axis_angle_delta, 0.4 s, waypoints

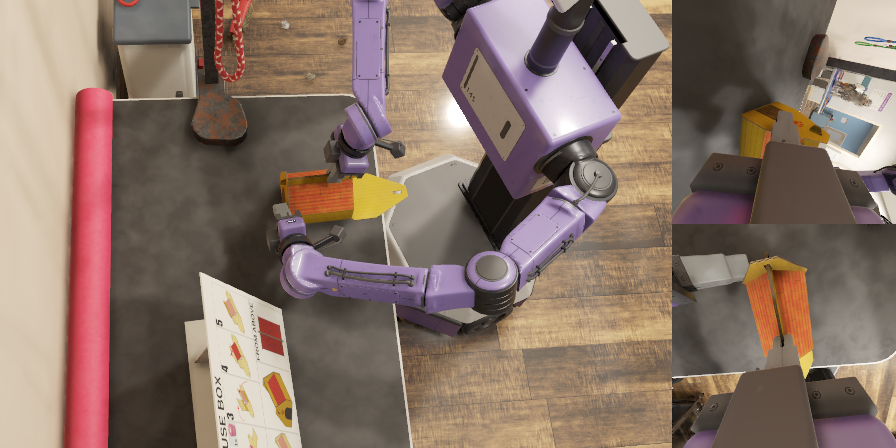R 467 -12 116, 19 -5 -98, -27 -96 -1, 3. L 589 1 71, -17 -85 -50, -10 -49 86, 0. Base. Camera 947 646 1654, -26 -33 -91, -90 42 10

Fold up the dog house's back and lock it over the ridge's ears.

right position: 0.0 0.0 0.0; gripper: 0.0
left position: 0.9 3.0 0.1; rotation: 0.05 0.97 -0.22 0.1
base: 0.0 0.0 0.0
